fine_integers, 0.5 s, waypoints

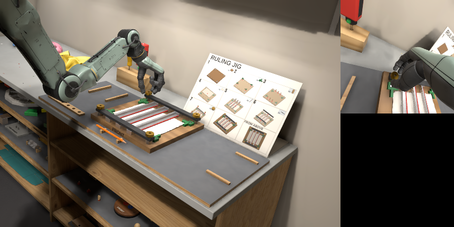R 723 17 844, -2 0 -100, 93 -36 -2, 30, tips 19 31 149, 31 81 150, 8 81 150, -13 48 75. Base. Camera -349 -937 1406, 72 55 -42, 64 -75 12
72349,1742,84383,-25831,-17684,255,3031,1881,3147,14872,3069,8109,15028,793,8068,15001,-1334,4836,7547,0,0,0

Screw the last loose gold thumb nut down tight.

72395,1690,84112,-17946,-25639,195,3050,1898,3148,14871,3066,8120,15027,767,8068,15040,-1335,4845,7938,-20,1,5
